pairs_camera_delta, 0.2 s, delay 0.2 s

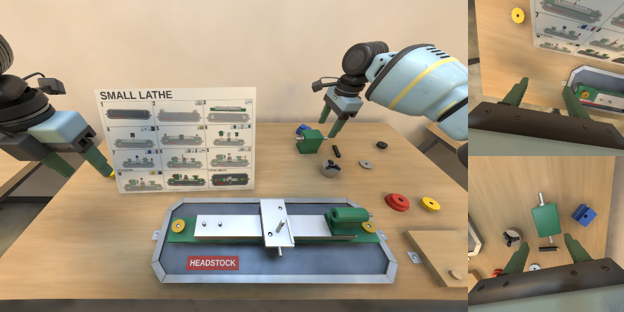R 322 -100 546, -1 68 73, -3 -73 68, 70. L -298 28 317, 0 68 73, 100 -1 0, 69. Base. Head 0 46. Camera 441, 0 -69 -72

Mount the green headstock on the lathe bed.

R: position x=+0 y=+0 z=+0 | L: position x=+0 y=+0 z=+0 | base forward=+5 left=+29 turn_left=+0.0
